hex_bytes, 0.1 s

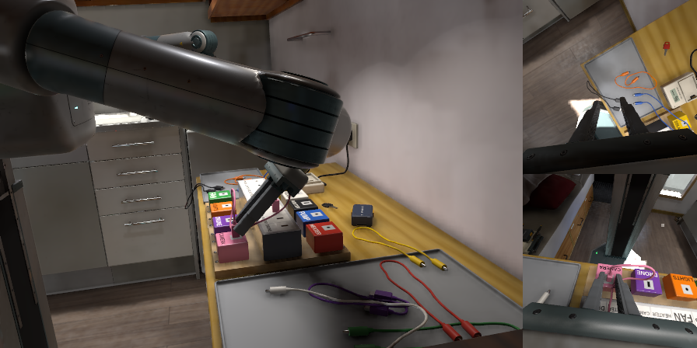R -62 319 776, -68 72 -10, -16 -2 99, 24. L -179 187 1343, -1 100 0, 98 1 -18, 46. Base. Camera 400, -2 26 96, 100 6 0

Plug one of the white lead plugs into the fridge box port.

80B802749800800800D0D800800800800800800A4F800800800
